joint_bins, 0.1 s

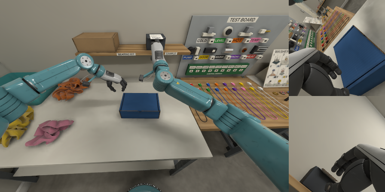R joints 71 17 -64 92 -40 -60 81, 698 -49 1143, 95 3 -31, 31 1 95, 27, tips 15 26 124, 21 67 126, 5 69 126. L joints 89 38 -77 75 105 -60 -55, 608 156 952, 18 -3 -98, -15 99 -5, 33, tips 15 -24 124, 21 -71 125, 4 -72 125. Torso joints 269. Base. Head 0 44. Camera 165 0 1328, 72 0 -70, 0 -100 0

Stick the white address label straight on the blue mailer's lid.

137 124 130 105 125 143 138 49 128 128 128 128 127 128 128 127 128 128 128 128 128 128 128 128 94 128 128 128 128 128 128 128 128 128 128 128 128 128 128 128
